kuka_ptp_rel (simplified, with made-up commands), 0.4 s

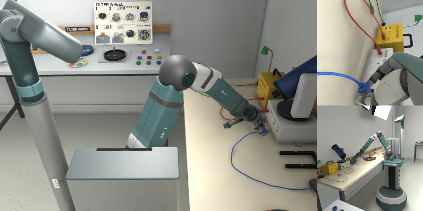R joints 55 20 116 -6 -49, 384 -483 62, -16 -55 -82, 95 -30 1, 5, tips 15 34 124, 15 63 125, 7 44 63. Torso joints 478. Base. Camera -543 -100 843, 82 4 -57, 2 -100 -3

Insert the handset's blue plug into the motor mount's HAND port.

PTP_REL {A1 -0.37, A2 0.72, A3 -2.30, A4 0.34, A5 0.34}
GRIP(0.0)
SET_thumb({thumb_x 0.0, thumb_y 1.1, thumb_z -1.0})
SET_index({index_x -0.4, index_y -2.2, index_z -1.1})
SET_middle({middle_x 0.0, middle_y 0.9, middle_z 0.0})
